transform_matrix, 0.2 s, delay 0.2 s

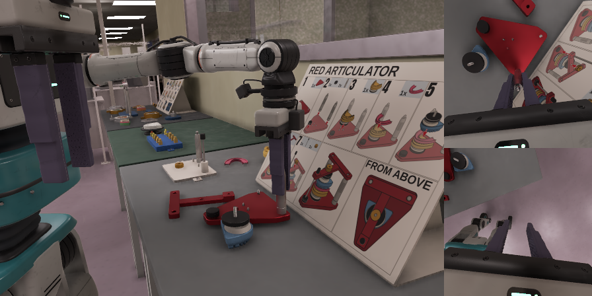R 345 -275 1139, 0 0 -100, -3 -100 0, 43. L 596 42 980, 0 0 -100, 43 90 0, 20. Base. Camera 557 -610 1238, -11 96 -25, 99 10 -7
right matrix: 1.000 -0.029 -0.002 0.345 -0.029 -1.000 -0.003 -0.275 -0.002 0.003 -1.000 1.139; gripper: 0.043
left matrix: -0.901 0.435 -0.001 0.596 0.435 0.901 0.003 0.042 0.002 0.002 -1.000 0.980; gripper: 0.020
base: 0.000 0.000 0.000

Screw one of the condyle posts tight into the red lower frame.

right matrix: 1.000 -0.029 -0.001 0.345 -0.029 -1.000 -0.003 -0.275 -0.001 0.003 -1.000 1.138
left matrix: -0.969 0.249 0.005 0.596 0.249 0.969 0.001 0.042 -0.004 0.002 -1.000 0.978; gripper: 0.035
